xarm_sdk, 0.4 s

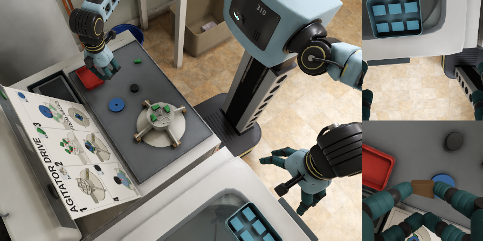R 576 -143 145, 0 1 -100, -51 86 0, 18, tips 19 -17 130, 19 18 131, -19 6 126, -19 -6 126. L 350 450 300, 0 0 -100, 0 -100 0, 112, tips 19 66 131, 19 -66 131, -19 -66 131, -19 66 131. Base. Camera 648 421 882, -25 -35 -90, -86 51 4
right.set_servo_cartesian([576.2, -143.0, 145.0, 179.8, 0.4, -149.0])
right.set_gripper_position(140)
right.move_thumb(18.7, -17.0, 130.0)
right.move_index(18.6, 17.6, 130.6)
right.move_middle(-18.6, 6.5, 126.4)
right.move_ring(-18.6, -5.8, 126.2)
left.set_servo_cartesian([349.6, 450.5, 299.7, 179.8, 0.1, 0.0])
left.set_gripper_position(850)
left.move_thumb(18.6, 66.1, 131.0)
left.move_index(18.6, -66.1, 131.0)
left.move_middle(-18.6, -66.1, 131.0)
left.move_ring(-18.6, 66.1, 131.0)
base.move(0.0, 0.0, 0.0)

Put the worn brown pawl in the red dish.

right.set_servo_cartesian([614.1, -236.2, 110.6, 180.0, 0.3, -172.3])
right.set_gripper_position(29)
right.move_thumb(18.7, -5.5, 125.8)
right.move_index(18.6, -1.2, 123.3)
right.move_middle(-18.6, 1.0, 123.5)
right.move_ring(-18.6, 0.0, 123.3)
left.set_servo_cartesian([349.6, 450.4, 299.7, 180.0, 0.1, 0.0])
base.move(0.0, 0.1, 0.0)
